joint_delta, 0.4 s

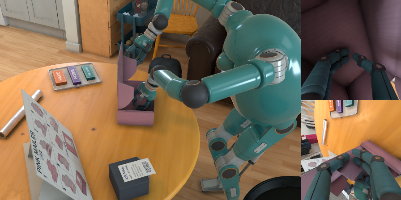R joints 125 70 -102 121 -122 51 74, 573 -112 173, 61 22 -76, -71 -27 -65, 6, tips 0 -12 145, 12 11 146, -12 13 147. L joints 102 49 -89 105 -119 55 52, 541 17 23, 36 -27 -89, 71 -55 45, 8, tips 0 13 145, 12 -12 147, -12 -12 147. Torso joints 403. Base. Camera 640 1226 970, -10 -79 -60, -99 10 4

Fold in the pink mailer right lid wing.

R440427531503304560668501t500498501i500501500m500499499 L490492492489494495499521t500500500i500481505m500479505 T499
